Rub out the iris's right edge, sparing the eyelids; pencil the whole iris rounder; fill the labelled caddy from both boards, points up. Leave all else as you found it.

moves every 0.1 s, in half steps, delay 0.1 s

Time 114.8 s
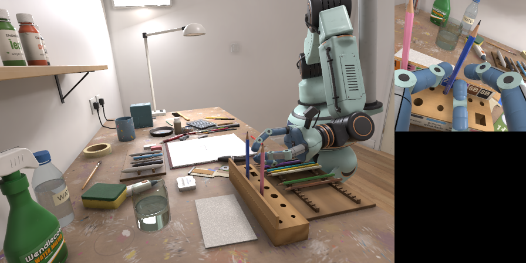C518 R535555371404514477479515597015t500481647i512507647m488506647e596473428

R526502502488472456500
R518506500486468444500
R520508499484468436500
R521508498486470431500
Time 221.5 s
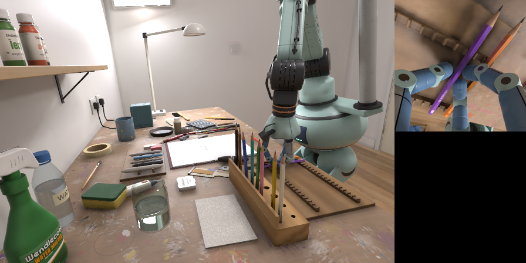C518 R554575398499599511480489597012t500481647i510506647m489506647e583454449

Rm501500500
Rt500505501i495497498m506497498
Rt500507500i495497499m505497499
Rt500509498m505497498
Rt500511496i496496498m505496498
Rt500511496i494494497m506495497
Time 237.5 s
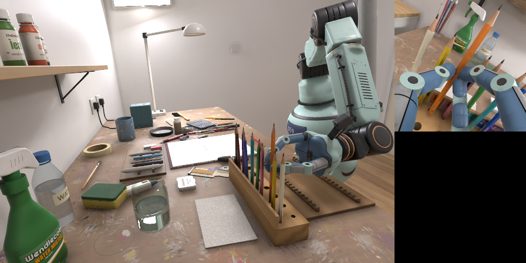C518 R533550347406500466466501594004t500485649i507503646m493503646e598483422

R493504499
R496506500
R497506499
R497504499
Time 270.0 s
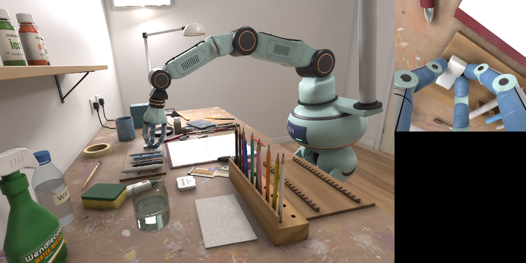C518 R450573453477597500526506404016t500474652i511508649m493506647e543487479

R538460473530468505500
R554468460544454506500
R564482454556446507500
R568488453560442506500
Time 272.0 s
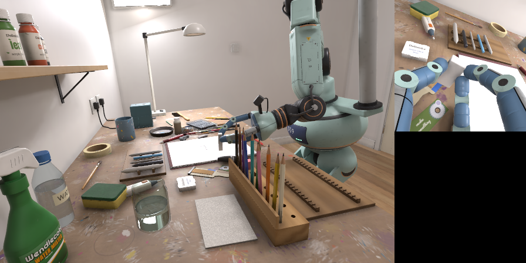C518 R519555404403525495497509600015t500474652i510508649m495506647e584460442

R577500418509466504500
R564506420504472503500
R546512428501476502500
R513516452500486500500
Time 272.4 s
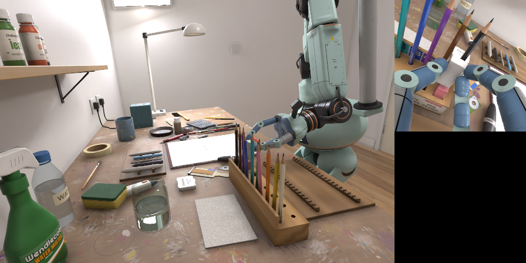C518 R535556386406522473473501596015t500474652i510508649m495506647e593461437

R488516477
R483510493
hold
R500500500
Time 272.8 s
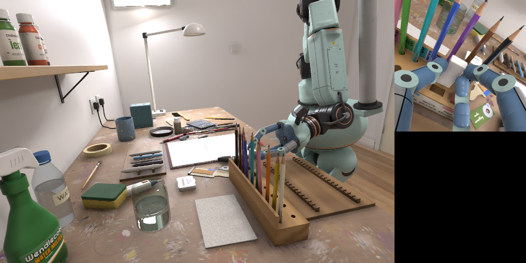C518 R533558381407523470469501595015t500474652i510508649m495506647e592464434

R500500500498498501500
R500500500
R500500500500500500500
hold
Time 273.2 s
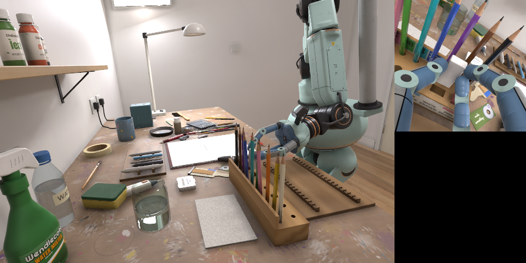C518 R534558381408522469468501595015t500474652i510508649m495506647e592465434

hold
R503504501501502497500
R504508500503504496500
R505510497503506496500
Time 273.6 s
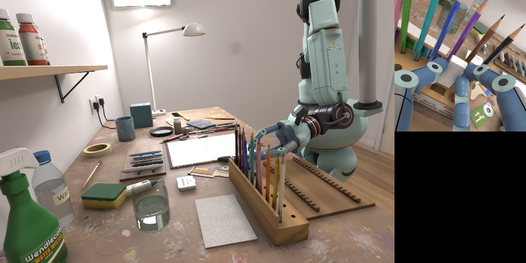C518 R534559381408523470469501595015t500474652i510508649m495506647e592465434

R505512497503506496500
R506510499501506497500
R504510500501504497500
R500510500
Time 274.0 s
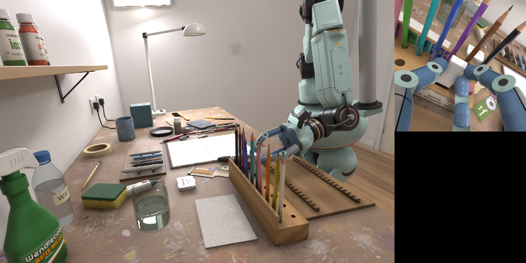C518 R535561381407526474474501596015t500474652i510508649m495506647e594466433

R497508499502502499500
R496506500
R496504500
R498504501
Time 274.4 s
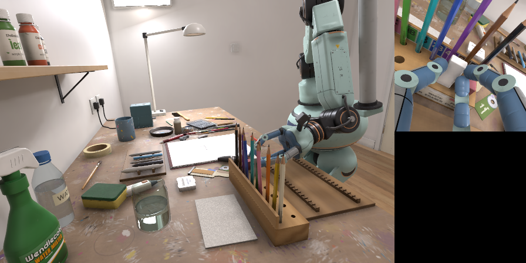C518 R535563381407527476475500597015t500474652i510508649m495506647e594467432

R498508501
R500500500
hold
hold
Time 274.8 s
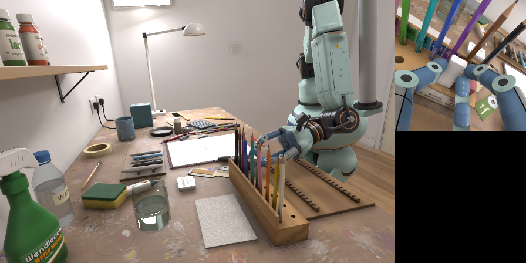C518 R534563381407527476475500597014t500474652i510507649m495506646e593467432

hold
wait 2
R498490501
R498482501
R500478500
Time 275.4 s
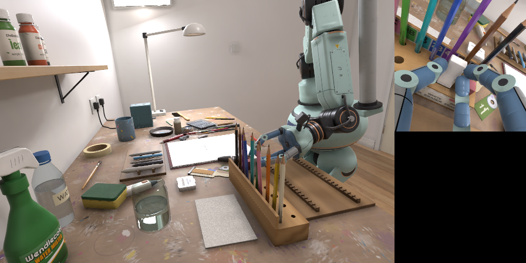C518 R534562381407527476475500597014t500474652i510507649m495506646e593467432

R500478500
hold
R500496500
hold
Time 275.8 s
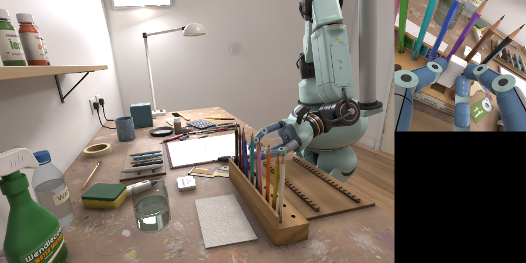C518 R534558381407527476475500597014t500474652i510507649m495506646e594463434

hold
R500502500
R503506501498500501500
R504510500496500502500
R504512500496500502500
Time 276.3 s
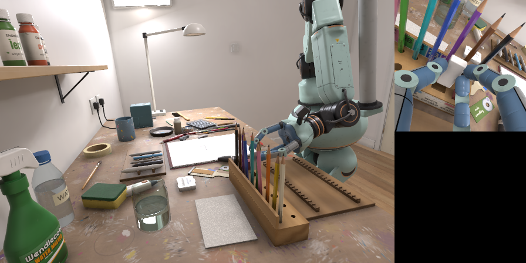C518 R535559381407526475475501597014t500474652i510507649m495506646e594464434

R504512500496502502500
R504512500496502502500
R502510499
R499508498498500501500
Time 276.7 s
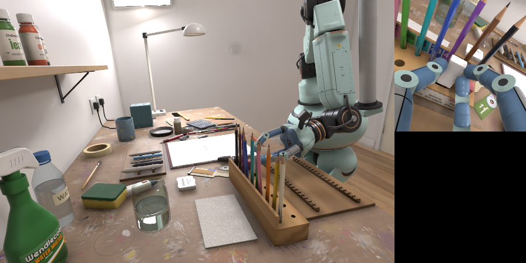C518 R535561381406524476476503597014t500474652i510507649m495506646e594467432

R496506500
R496506500
R496506500
R498506501
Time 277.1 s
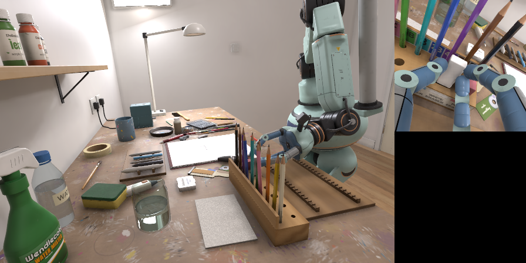C518 R535563381406524475476503597014t500474652i510507649m495506646e594468431

R500506500
R502506499
R500508500
R500508500
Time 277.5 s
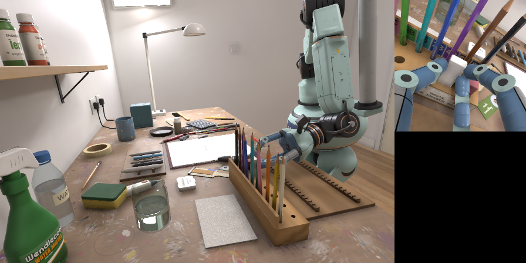C518 R535564381406524475476503597014t500474652i510507649m495506646e593470430

R500506500
R500504500
hold
hold
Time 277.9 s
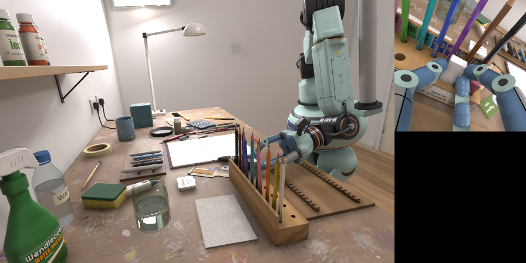C518 R535565381406524475476503597014t500474652i510507649m495506646e593471430

Rt500501499i506501500m498501500
Rt500494498i506500500m497502500
Ri507499500m495502500
Rt500494498i507499500
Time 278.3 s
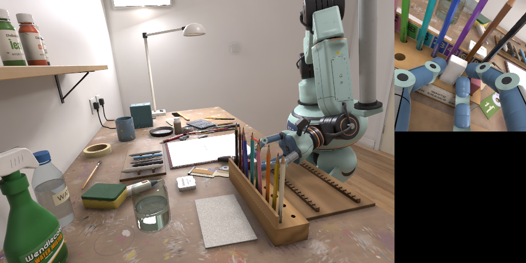C518 R535565381406524475476503597020t500471650i514508649m494507646e593471430

Rt500492499i502501499m499499501
Rt500497498i497501498m500498500
Rt500502498
Rt500505499i497500499m500498500
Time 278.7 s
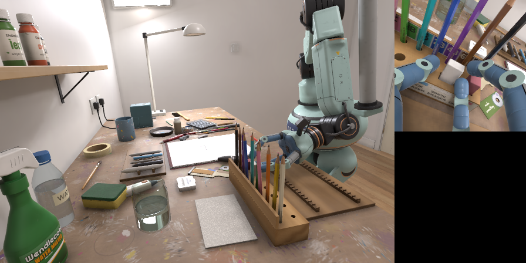C518 R535565381406524475476503597027t500464648i516508648m491506647e593471430

Rt500503499i498500499
hold
hold
hold
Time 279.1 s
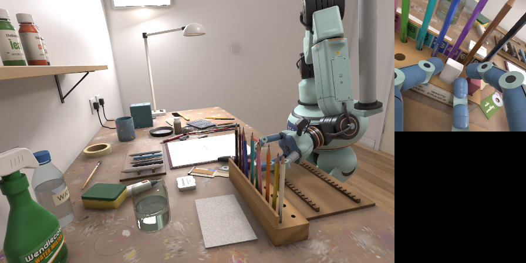C518 R535565381406524475476503597022t500468647i514508647m491505647e593471430

R512496505
R525490509
R542480514t500501500
R554476516
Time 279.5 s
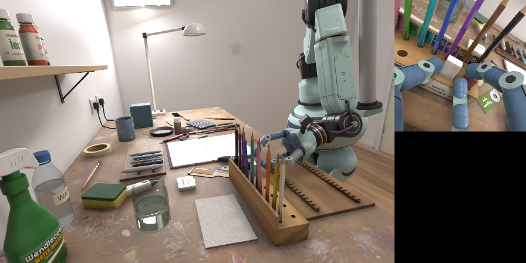C518 R538564382406524475475503597022t500468647i514508647m491505647e595469430

R547480516
R531486511
R514494504
hold
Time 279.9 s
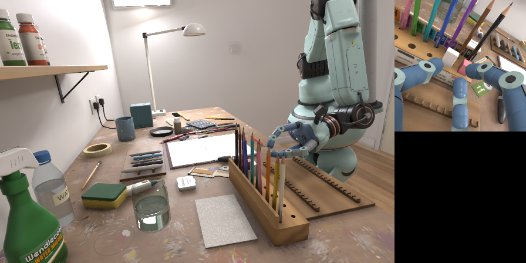C518 R547560385406524475475503597021t500469647i514508647m491505647e600464431

hold
R500500500
R500498500
R500492500e500492500
R500478500e502480499
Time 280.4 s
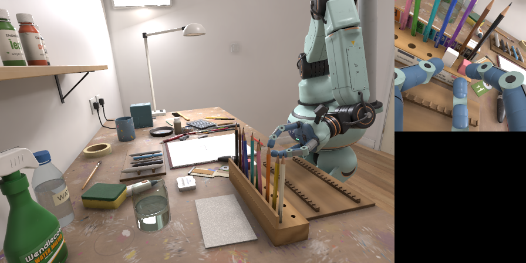C518 R547560385406524475475503597021t500469647i514508647m491505647e601464431

R497464499e502464499
R497452499e503452501
R497444499e504448503
R500448500501500502500e503450501
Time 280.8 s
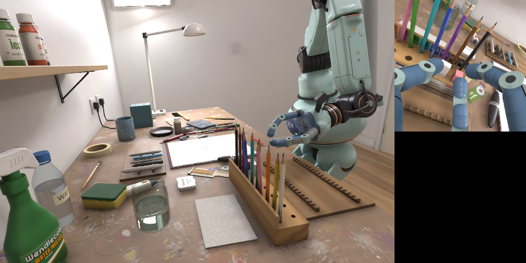C518 R547550385406524475476503597021t500469647i514508647m491505647e601456431

R500456500e503456496
R497462499e503460494
R497460499e503456494
R498460501e505456493
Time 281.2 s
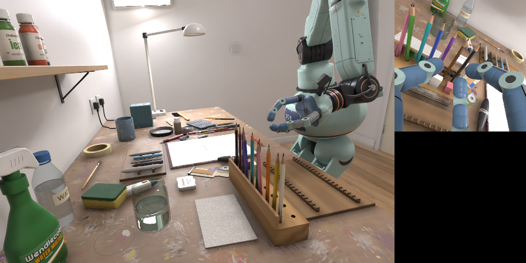C518 R547540385406523475475503597021t500469647i514508647m491505647e602446431

R500460500e506456490
R502466499e509460486
R503480501e508472482
R505494502e507486487
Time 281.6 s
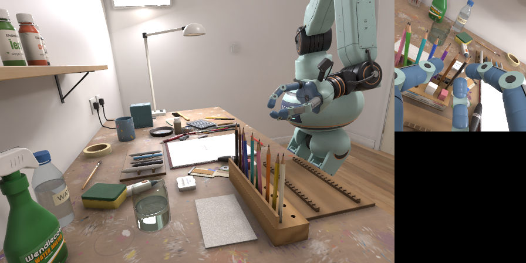C518 R547532385406523475475503597021t500469647i514508647m491505647e603437429

R505504502499500498500
R504502500
R502494499500500500500
hold
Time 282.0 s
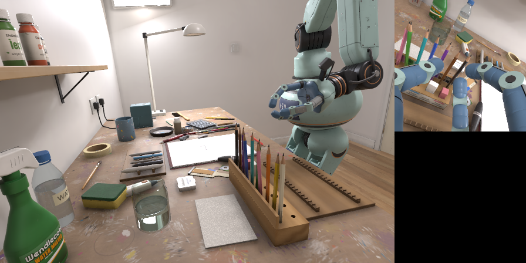C518 R548532385406524475475503597021t500469647i514508647m491505647e604435427

R496500500
R495500503492506498500
R491500505483512493500
R486500508468522490500
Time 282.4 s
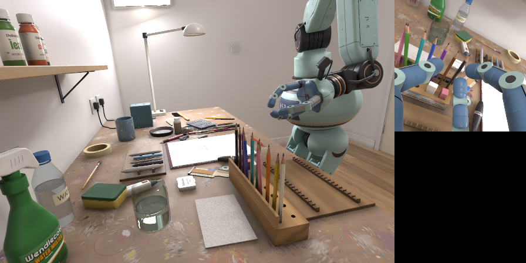C518 R547533386406524477478508597021t500469647i514508647m491505647e604435427

R477502512452534487500
R472504515442542485500
R472502515439544487500
R473502517435546489500
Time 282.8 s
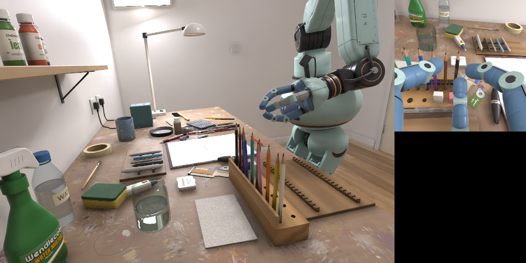C518 R542533389404528493506545589021t500469647i513508647m491505647e602436427

R473504517434546492500
R472504515435548494500
R472502515436548495500
R472502515437548497500
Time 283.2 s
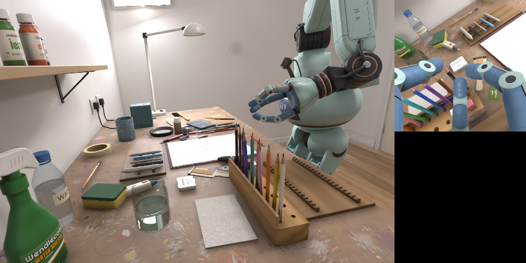C518 R536534393407535511535579550021t500469647i513508647m491505647e599437427

R472502515436550500500
R472502515439550501500
R473502517440552502500
R473502517441552504500
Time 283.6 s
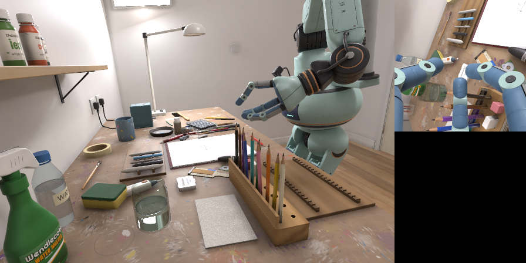C518 R530535397414544527543590492021t500469647i513508647m491505647e594437429

R472504515442554506500
R472502515443554508500
R472502515444556510500
R472502515444558510500
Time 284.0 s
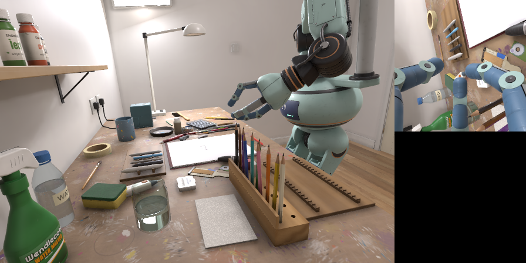C518 R524536401425554538524575439021t500469647i513508647m491505647e589437431

R472502515447558510500
R471502518448560512500
R471502518449560511500
R473502517452562512500
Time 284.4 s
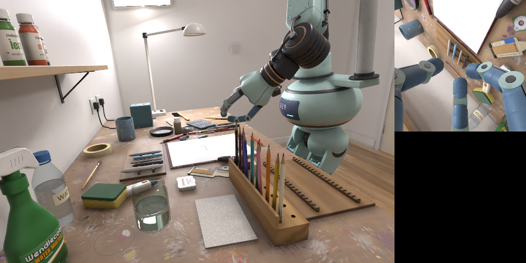C518 R518537405439566544484544412021t500469647i513508647m491505647e583437434

R471502518453564514500
R471502518455564513500
R471502518455566513500
R473502517459566513500
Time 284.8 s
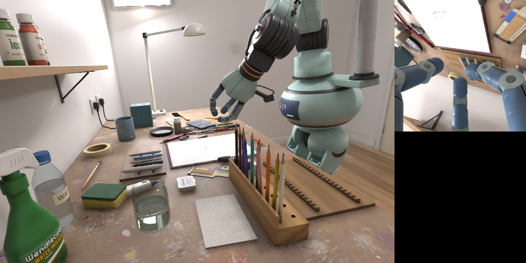C518 R512538409454577545438509422021t500469647i513508647m491505647e577437438

R471502518462568514500
R471504518462568514500
R472504520464570513500
R472502520465572512500
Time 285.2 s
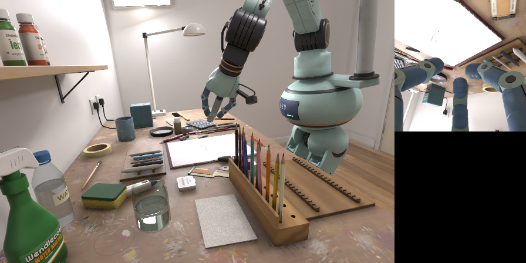C518 R507539413469586541408483465021t500469647i513508647m491505647e570437443

R471502518467572511500
R474504519469572510500
R474504519471572509500
R472504520472574508500
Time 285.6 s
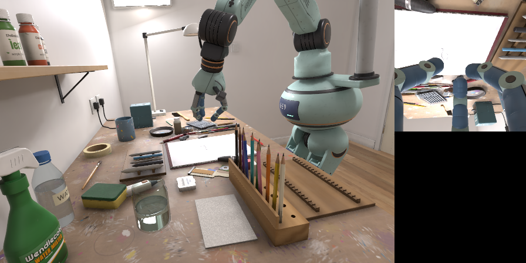C518 R501540417482593533407474525021t500469647i513508647m491505647e564437449

R472502520474574507500
R472504520476574506500
R472504520476574506500
R474504519478572505500
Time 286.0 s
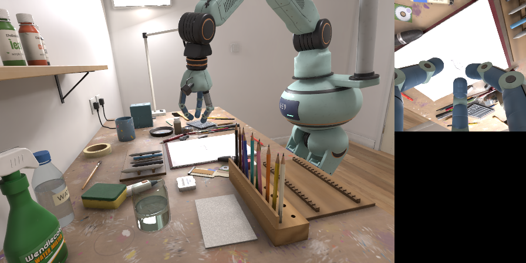C518 R495541420493598521438479575021t500469647i513508647m491505647e559438455

R477502517482564500500
R482502512487546500500
R489502508491528500500
R496500502496514500500
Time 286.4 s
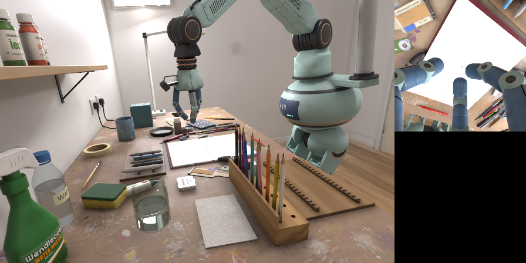C518 R491542423498599511475489596021t500469647i513508647m491505647e555438460

R500500500500504500500
hold
hold
B501502500
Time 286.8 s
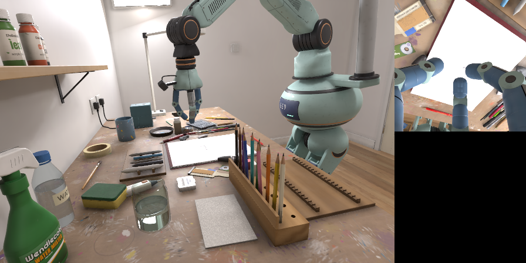C518 R490542423499599510478490597021t500469647i513508647m491505647e554438461

B504507500
B508514500
B513520500
B517526500
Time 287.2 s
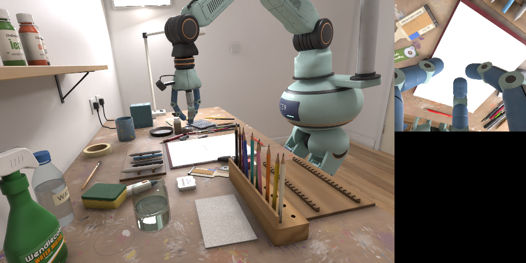C518 R489541419498600510478490597021t500469647i513508647m491505647e553438457

B519530499
B520533499
B519533500
B518531500
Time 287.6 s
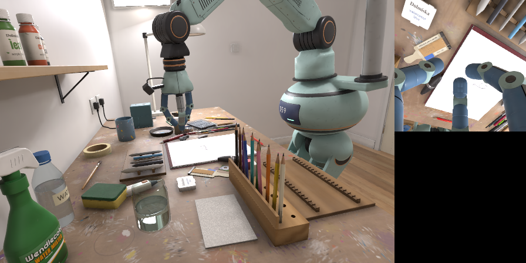C518 R483542404499599510478490597021t500469647i513508647m491505647e548438443

B517527500
B514523500
B510517500
B506510499
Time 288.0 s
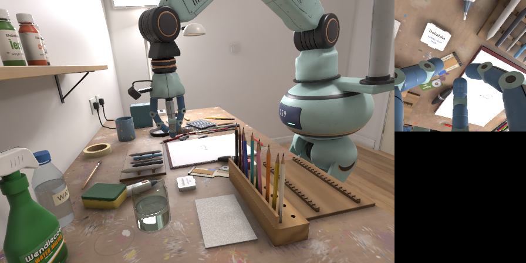C518 R479542392499599510478490597021t500469647i513508647m491505647e543438430

hold
hold
hold
hold
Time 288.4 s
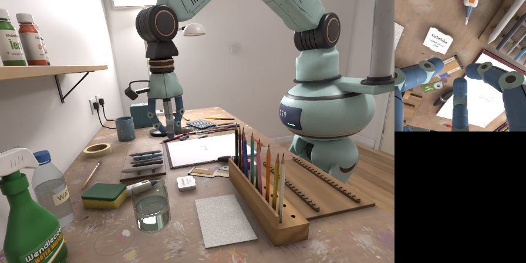C518 R478542391499599510479490597021t500469647i513508647m491505647e542438427

hold
R491508505
R482518512
R467534522
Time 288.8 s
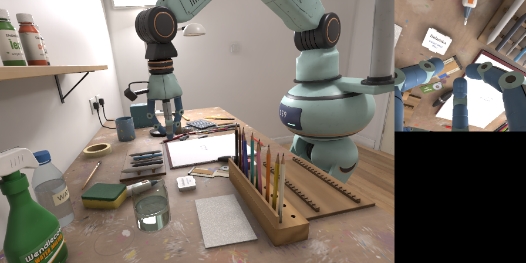C518 R477543391499599510479490597021t500469647i513508647m491505647e541439427

R451550531
R439562539
R434568542
R438564540499498503500
